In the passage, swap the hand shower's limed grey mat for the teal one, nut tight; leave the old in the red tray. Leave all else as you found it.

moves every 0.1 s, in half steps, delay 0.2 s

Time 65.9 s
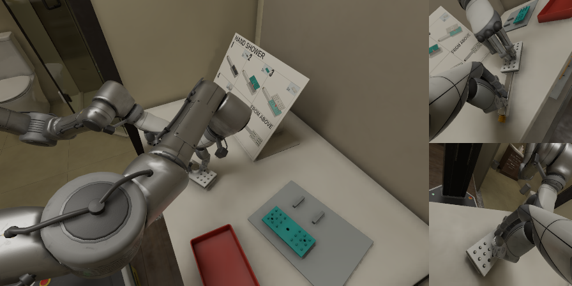C545 R479627357500600500407500536023t515530634i526569636m507569636r489547560e463562276 L451631378500600500400500504002t517458634i525440636m507440635r489457571e346614390

R501500498500600500500t498490500i500508500m500509500r500499505
R501500498502604501500t499495500m500506500r500499506
R498500499503602499500t500499500r500499506e499524414
R496500500504600500500i500501500r500499505e480560434 Lt499503501i501499501
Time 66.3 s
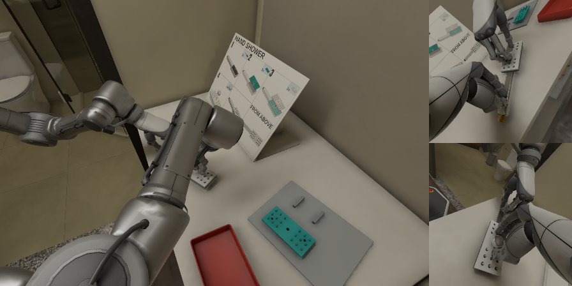C545 R479627357500600498445502583039t514522634i526577636m507577635r489545564e467564255 L451631378500600500400500503002t517458634i525439635m507440635r489457571e346614390

R495500502504600500500r500498504 Li501500501
R496500503503602499500r500499502
R496500503502602496500
R496500503502604496500 Lt499503500
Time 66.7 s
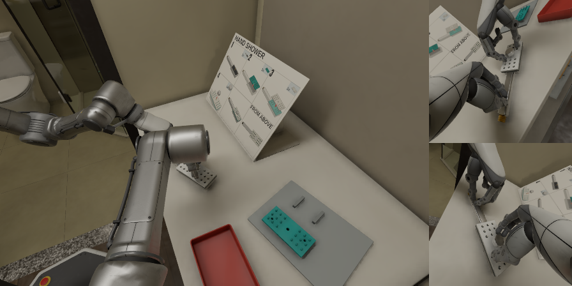C545 R479627356499600499517501599040t514522634i526579636m507579635r489544571e462577245 L451631378500600500400500503002t517458635i526440636m507440635r489457571e346614390

R499500502501604498500
R499500502499604497500
R499500502497600496500t500502500i500496500m500497500
R496500503496588498500t501506500i500493500m500494500
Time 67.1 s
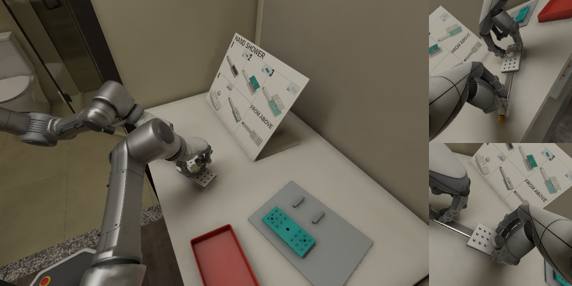C545 R479627356498600501587501550040t514522634i526579636m507579635r489543571e452592255 L451631378500600500400500503003t517459634i526441635m507440635r489457571e346614390

R496500503496570498500t501509501i500493500m500491500
R497500501497538496500t502510501i500493500m500495500 Lt500501501i501497500
Rt501504500i500494500m500494500
Rt501504500
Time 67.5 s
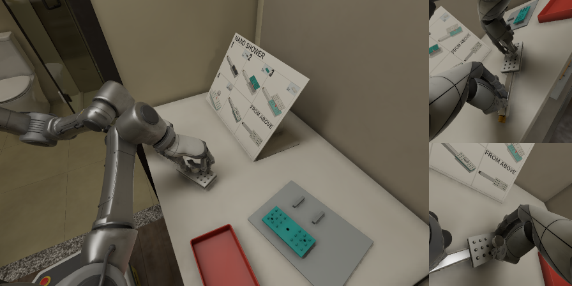C545 R479627357499600501600501504026t515529635i526572636m507571636r489543571e445597269 L451631378501600500400501503003t517459634i526441635m507440635r489457571e346614390

Rt500505498i499497499m500497499 Li500498501
R500500500500496500500t501511497i499495498m500496498r500500497 Li500499501
R500500500500480500500t501511497e514490480
R500498500500456500500t501510497r500500497
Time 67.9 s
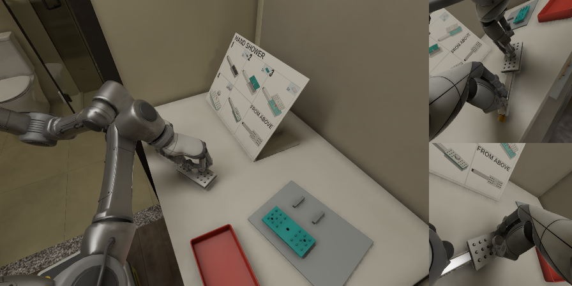C545 R479627357500600500600500502020t516532635i526569636m507569636r489543571e445597269 L451631378500600500400500503002t517458634i526440635m507440635r489457571e346614390

R500498500499430502500t501510497r500500497
R500498500501412503500t501511497i499495498m500496498r500500497
R500498500502406501500t501513496i499494498m500495497r500500497e544458422
R498498499502404501500t501514496r500501497 Li500499500
